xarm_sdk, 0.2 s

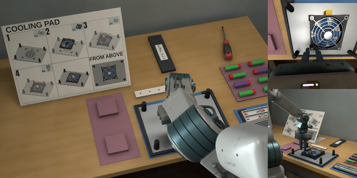R 418 279 56, 1 -1 -100, 38 -92 1, 20. Base. Camera -353 355 1181, 64 5 -77, 7 -100 -1
arm.set_servo_cartesian([417.7, 279.2, 56.0, 179.5, -0.1, 22.5])
arm.set_gripper_position(157)
base.move(0.0, 0.0, 0.0)

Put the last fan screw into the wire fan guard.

arm.set_servo_cartesian([437.6, 281.1, 70.8, 179.5, -0.1, 37.5])
base.move(0.0, 0.1, 0.0)
